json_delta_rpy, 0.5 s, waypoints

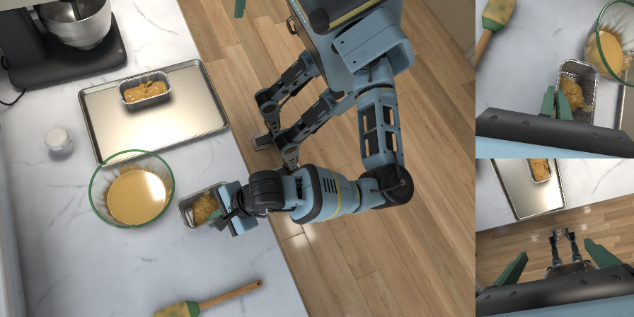R 365 22 308, 0 0 -100, 0 -100 0, 110. L 562 481 78, 48 -13 -87, 8 -98 19, 6. Camera 658 706 952, -22 -37 -90, -93 35 8

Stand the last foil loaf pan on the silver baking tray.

{"right": {"position": {"x": 0.1, "y": 0.0, "z": -0.1}}, "left": {"position": {"x": -8.8, "y": 1.5, "z": 10.5}, "rotation": {"roll": -0.1, "pitch": 0.1, "yaw": -0.1}, "grip": 0.00}}
